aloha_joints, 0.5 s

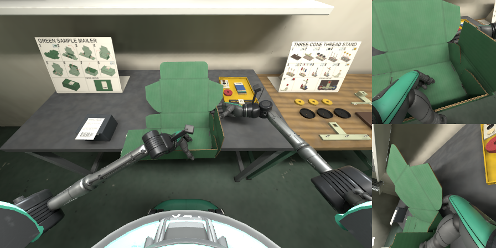R joints 33 36 -30 72 114 -64 19, 519 -124 864, -36 92 -12, 87 29 -41, 96, tips 16 -8 123, 21 106 124, 4 107 125, -13 107 121, -28 105 102. L joints 21 34 -52 126 18 -71 83, 363 -19 815, -14 -53 -83, -97 -10 23, 85, tips 15 2 124, 21 -96 127, 4 -100 125, -9 -90 120, -28 -97 106. Torso joints 260. Base. Head 0 47. Camera 124 1 1305, 60 0 -80, 0 -100 0
[0.364, 0.600, -0.914, 2.197, 0.318, -1.233, 1.442, 0.88, 0.015, 0.002, 0.124, 0.021, -0.096, 0.127, 0.004, -0.100, 0.125, -0.009, -0.090, 0.120, -0.028, -0.097, 0.106, 0.573, 0.635, -0.523, 1.252, 1.997, -1.116, 0.324, 1.00, 0.016, -0.008, 0.123, 0.021, 0.106, 0.124, 0.004, 0.107, 0.125, -0.013, 0.107, 0.121, -0.028, 0.105, 0.102, 0.260, 0.000, 0.000, 0.000, 0.000, 0.819]

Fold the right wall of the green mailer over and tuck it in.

[0.362, 0.597, -0.913, 2.171, 0.351, -1.218, 1.434, 0.88, 0.015, 0.001, 0.124, 0.021, -0.100, 0.125, 0.004, -0.101, 0.125, -0.013, -0.096, 0.122, -0.028, -0.096, 0.106, 0.261, 0.724, -0.396, 1.572, 2.097, -0.937, 0.232, 1.00, 0.015, -0.008, 0.123, 0.021, 0.106, 0.124, 0.004, 0.106, 0.125, -0.013, 0.107, 0.121, -0.028, 0.105, 0.102, 0.259, 0.000, 0.000, 0.001, 0.000, 0.818]
